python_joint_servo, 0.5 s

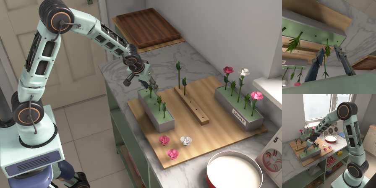R joints -1 25 9 115 26 17 -51, 565 129 141, 39 24 -89, -58 82 -3, 42. Torso joints 399. Base. Camera 157 -936 1042, 25 73 -64, 93 -36 -6
arm.servo_j([-0.014, 0.433, 0.151, 2.016, 0.450, 0.291, -0.892])
arm.gripper.move(0.042)
torso.move(0.399)
base.move(0.000, 0.000, 0.000)

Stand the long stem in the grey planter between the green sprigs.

arm.servo_j([-0.088, 0.380, 0.074, 1.970, 0.398, 0.378, -0.787])
arm.gripper.move(0.036)
